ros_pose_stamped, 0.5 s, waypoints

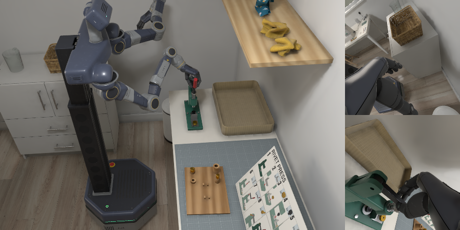R 520 74 217, 7 -34 -94, 100 -2 8, 7, tips 14 36 124, 24 57 126, 6 59 125, -10 42 56, -22 41 51. L 254 696 287, 5 13 -99, 98 17 7, 96, tips 15 12 123, 21 -106 124, 4 -106 125, -13 -107 122, -28 -104 102. Base. Camera 360 -1492 1359, 2 76 -65, 100 -5 -3
right_pose: {position: {x: 0.5205, y: 0.0739, z: 0.2172}, orientation: {x: 0.709, y: 0.684, z: -0.093, w: 0.147}}
right_gripper: {position: 0.0069}
right_thumb: {thumb_x: 0.0143, thumb_y: 0.0360, thumb_z: 0.1242}
right_index: {index_x: 0.0236, index_y: 0.0571, index_z: 0.1255}
right_middle: {middle_x: 0.0064, middle_y: 0.0586, middle_z: 0.1255}
right_ring: {ring_x: -0.0101, ring_y: 0.0424, ring_z: 0.0562}
right_little: {little_x: -0.0218, little_y: 0.0414, little_z: 0.0514}
left_pose: {position: {x: 0.2542, y: 0.6963, z: 0.2868}, orientation: {x: -0.641, y: -0.764, z: -0.065, w: 0.020}}
left_gripper: {position: 0.0960}
left_thumb: {thumb_x: 0.0150, thumb_y: 0.0121, thumb_z: 0.1230}
left_index: {index_x: 0.0211, index_y: -0.1057, index_z: 0.1242}
left_middle: {middle_x: 0.0040, middle_y: -0.1063, middle_z: 0.1253}
left_ring: {ring_x: -0.0126, ring_y: -0.1069, ring_z: 0.1216}
left_little: {little_x: -0.0282, little_y: -0.1044, little_z: 0.1022}
base: {forward: 0.0000, left: 0.0000, turn_left: 0.000}

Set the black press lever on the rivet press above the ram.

right_pose: {position: {x: 0.5197, y: 0.0750, z: 0.2175}, orientation: {x: 0.708, y: 0.685, z: -0.092, w: 0.146}}
right_gripper: {position: 0.0104}
right_thumb: {thumb_x: 0.0144, thumb_y: 0.0335, thumb_z: 0.1243}
right_index: {index_x: 0.0239, index_y: 0.0594, index_z: 0.1256}
right_middle: {middle_x: 0.0065, middle_y: 0.0606, middle_z: 0.1255}
right_ring: {ring_x: -0.0105, ring_y: 0.0419, ring_z: 0.0566}
right_little: {little_x: -0.0213, little_y: 0.0410, little_z: 0.0517}
left_pose: {position: {x: 0.2541, y: 0.6964, z: 0.2868}, orientation: {x: -0.641, y: -0.764, z: -0.065, w: 0.020}}
